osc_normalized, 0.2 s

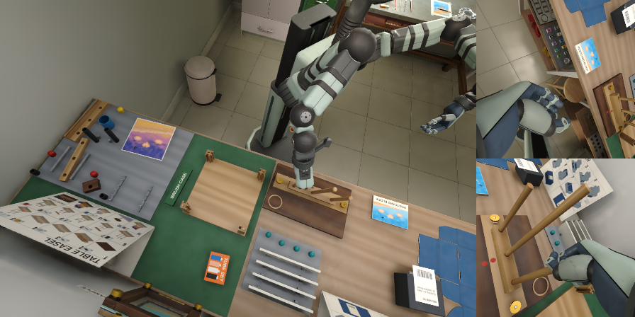R 359 -396 214, -13 20 -97, 88 -43 -20, 0, tips 29 55 86, 18 35 52, 4 33 52, -8 32 49. L 473 141 244, -32 -91 -27, -39 -14 91, 20, tips 12 -23 105, 18 -55 105, 4 -55 105, -10 -56 102. Base. Camera 431 -751 962, -33 26 -91, 57 82 3

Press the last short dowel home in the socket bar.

[0.009, -0.008, 0.029, -0.014, -0.016, -0.001, 1.00, 0.000, 0.000, 0.000, 0.000, 0.000, 0.000, 0.000, 0.005, 0.006, 0.000, 0.000, 0.000, -0.003, 0.002, 0.001, 0.000, 0.000, 0.000, 0.52, 0.000, 0.000, 0.000, 0.000, 0.000, 0.000, 0.000, 0.000, 0.000, 0.000, 0.000, 0.000, 0.000, 0.000, 0.000]
